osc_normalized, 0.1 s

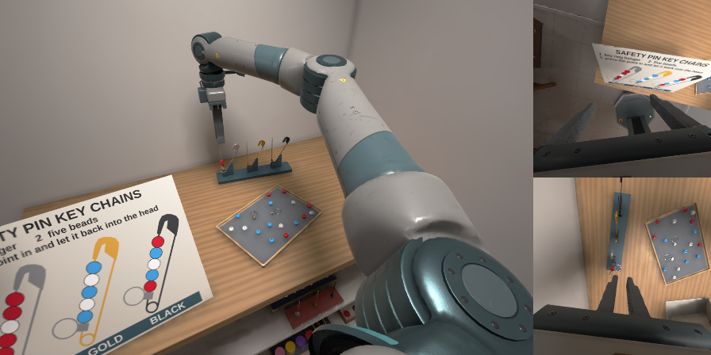R 713 -500 1018, 0 -1 -100, -85 52 -1, 21. L 514 95 1172, 0 0 -100, 0 -100 0, 128. Base. Head -48 37. Camera 115 -65 1402, 54 -59 -60, -74 -67 0

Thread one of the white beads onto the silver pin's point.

[-0.125, 0.062, -0.044, 0.000, 0.000, 0.000, 0.68, 0.000, 0.000, 0.000, 0.000, 0.000, 0.000, -1.00, 0.000, 0.000, 0.000, 0.000, 0.000]
